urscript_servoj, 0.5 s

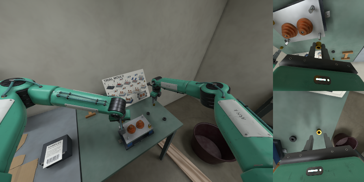R joints 89 18 -111 53 -78 73 -16, 768 -175 61, 0 -1 -100, 77 -63 1, 37. L joints 96 31 -105 124 67 -81 102, 500 90 141, 34 4 -94, -9 100 1, 20. Torso joints 629. Base. Camera 144 -1 635, 81 -1 -59, -1 -100 0
servoj([1.5599, 0.3108, -1.9348, 0.9331, -1.3694, 1.2718, -0.2872]) # right
rq_move(170) # right
servoj([1.6841, 0.5486, -1.8406, 2.1720, 1.1779, -1.4107, 1.7769]) # left
rq_move(209) # left
set_torso([0.629])
set_base([0.000, 0.000, 0.0000])

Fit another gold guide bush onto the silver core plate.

servoj([1.5092, 0.2842, -1.9364, 0.8723, -1.3790, 1.2407, -0.3136]) # right
servoj([1.6697, 0.5489, -1.8477, 2.1841, 1.1664, -1.4105, 1.7910]) # left
rq_move(254) # left
set_base([0.000, 0.000, -0.0002])
